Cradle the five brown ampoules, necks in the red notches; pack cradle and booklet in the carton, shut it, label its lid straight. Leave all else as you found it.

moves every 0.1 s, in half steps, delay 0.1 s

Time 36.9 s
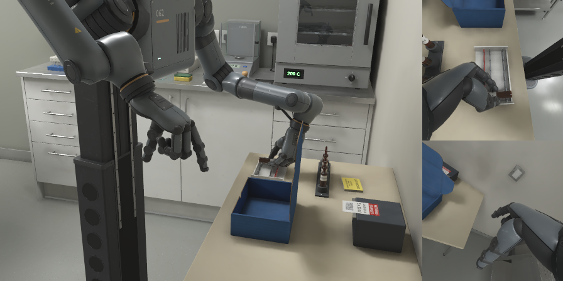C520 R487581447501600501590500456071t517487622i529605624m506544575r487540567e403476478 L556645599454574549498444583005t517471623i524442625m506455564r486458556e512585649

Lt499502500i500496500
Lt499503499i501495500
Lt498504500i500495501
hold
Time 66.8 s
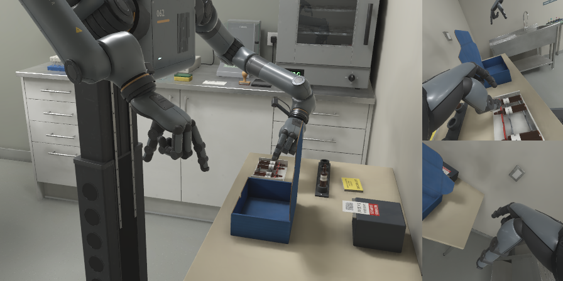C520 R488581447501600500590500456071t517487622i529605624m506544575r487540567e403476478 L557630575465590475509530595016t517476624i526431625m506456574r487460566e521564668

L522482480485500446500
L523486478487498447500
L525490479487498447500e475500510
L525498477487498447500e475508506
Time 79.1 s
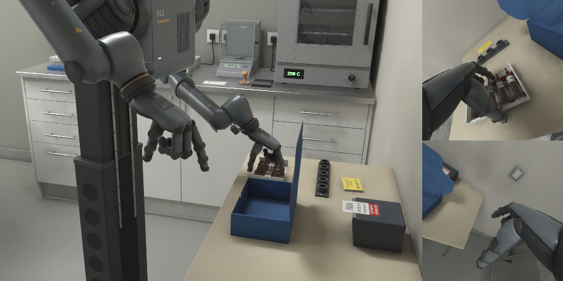C520 R488581447501600500590500456071t517487622i529605624m506544575r487540567e403475478 L550647586500600500401500514060t517505624i528402625m506456574r487460566e469581656

hold
hold
Lt500497500i500502500
Lt500495500i500504500
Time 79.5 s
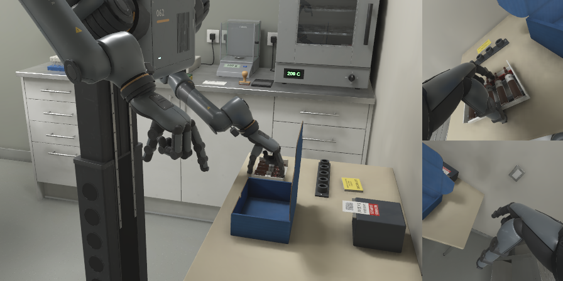C520 R488581447501600500590500456071t517487622i529605624m506544575r487540567e403475478 L550647585501600500401501514059t517505624i528402625m506456574r487460566e468581656

Lt500495500i500505500
Lt500495500i500505500
Lt500495500i499506500
Lt500498500i499507500
Lt500501500i499507500
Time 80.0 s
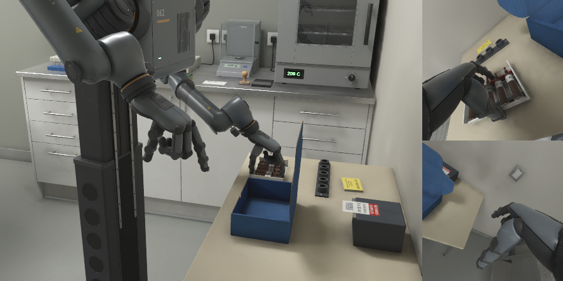C520 R488581447501600500590500456071t517487622i529605624m506544575r487540567e403475478 L550647585501600500401501514052t517499624i528405624m506456574r487460566e468581656

Lt500501500i499508501
Li499508501
hold
hold
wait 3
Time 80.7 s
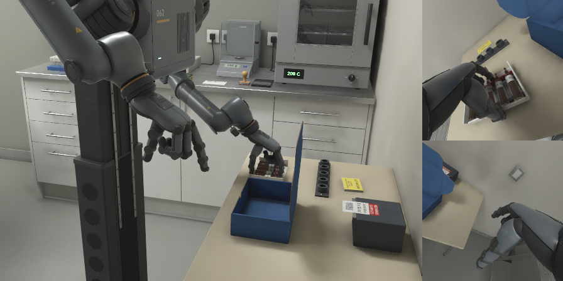C520 R488581447501600500590500456071t517487622i529605624m506544575r487540567e403475478 L550647585501600500401501514050t517500623i527411625m506456574r487460566e468581656

hold
Lt500494500
Lt500486501i499512500m500500498r500500498
Lt501479500i499520499m500500497r500500497
Lt501479500i498521499
Lt502479499i499520498m500500497r500500497
Lm500500497r500500497
Lt502479499m500500497
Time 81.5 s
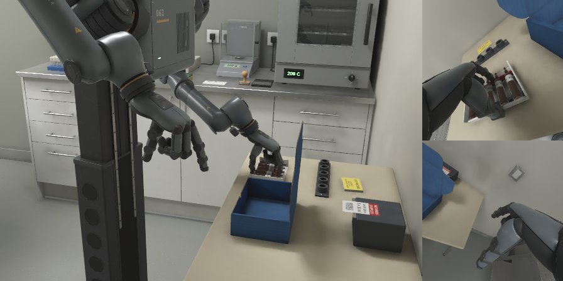C520 R487581447501600500590500456071t517487622i529605624m506544575r487540567e403475478 L550647585501600500401501514044t516496624i527414625m506456571r487460563e468581656

Lm500500497r500500497
L499502502
L500492500m500500497r500499497
L499476497
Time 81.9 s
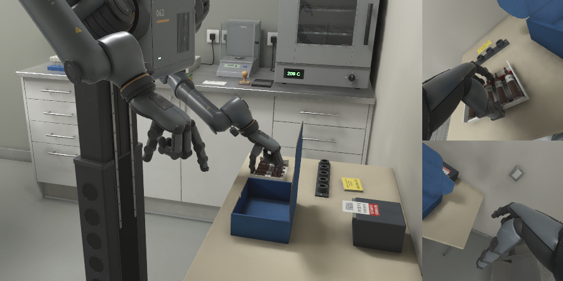C520 R488581447501600500590500456071t517487622i529605624m506544575r487540567e403476478 L550647585501600500401501514044t515496624i527414625m506456567r487460559e468581656

L499454491i498520498m500500497r500499498
L497438484
L494426475
L493422466t504479499m500499499r500499499e511514487
